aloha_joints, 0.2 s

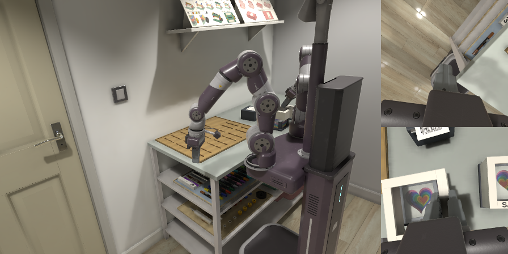R joints 64 -4 35 102 47 43 -102, 326 -473 935, 55 2 -84, 6 -100 1, 16. L joints 43 -6 17 128 2 36 -16, 265 369 910, 9 5 -99, 47 -88 0, 0. Torso joints 581. Base. Camera -470 977 1445, 72 -58 -37, -65 -75 -8
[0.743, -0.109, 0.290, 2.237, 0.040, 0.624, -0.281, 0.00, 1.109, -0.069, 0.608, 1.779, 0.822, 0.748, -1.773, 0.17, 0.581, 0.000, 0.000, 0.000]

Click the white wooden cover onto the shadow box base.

[0.743, -0.109, 0.291, 2.237, 0.040, 0.624, -0.281, 0.00, 1.080, -0.086, 0.615, 1.799, 0.834, 0.734, -1.758, 0.12, 0.581, 0.000, 0.000, 0.000]
